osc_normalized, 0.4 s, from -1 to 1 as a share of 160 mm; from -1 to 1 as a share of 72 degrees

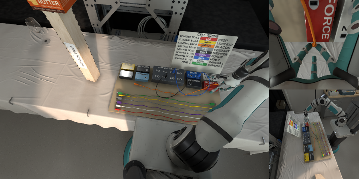R 561 -378 57, 0 3 -100, 59 -81 -3, 112, tips 0 -118 127, 112 -36 129, 7 9 148, -37 50 152, -11 -6 148. Base. Camera 6 195 870, 46 8 -88, 17 -99 0

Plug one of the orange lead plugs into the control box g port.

[0.000, 0.000, 0.000, 0.000, 0.000, 0.000, -0.13, 0.000, 0.000, 0.000, 0.000, 0.000, 0.000, 0.000, 0.000, 0.000, 0.071, -0.098, -0.005, 0.000, 0.000, 0.000, 0.000, 0.000, 0.000]
